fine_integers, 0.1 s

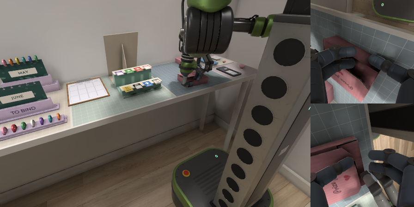R 285 -34 862, -41 8 -91, -89 17 42, 24, tips 0 -23 133, 12 18 130, -12 18 130. L 276 34 826, 4 -51 -86, -6 86 -51, 20, tips 0 19 130, 12 -18 130, -12 -18 130. Base. Camera -303 576 1199, 74 -39 -55, -48 -88 -3
28472,-3356,86154,17984,-21792,-4812,2379,0,-2316,13263,1151,1781,13020,-1152,1766,13049,27623,3443,82645,-1014,30012,-8212,2021,0,1923,12962,1151,-1779,13032,-1152,-1836,13023,0,0,0

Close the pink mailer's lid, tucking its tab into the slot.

28627,-3680,86904,17966,-21761,-4840,2475,0,-2395,13282,1152,1809,13034,-1152,1775,13009,27444,3483,82059,-1068,30116,-8100,1921,0,1901,12952,1152,-1839,13024,-1151,-1552,13299,6,12,3
